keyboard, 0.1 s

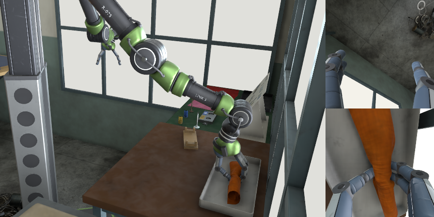R 275 566 862, 32 94 -12, 87 -35 -34, 19, tips 0 -16 144, 12 22 147, -12 19 147. L -344 429 1960, 0 100 0, -97 0 -24, 126, tips 0 75 145, 12 -74 147, -12 -74 147. Base. Camera 593, 2 35 94, 100 -5 0

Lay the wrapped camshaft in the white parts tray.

R> f1 x15
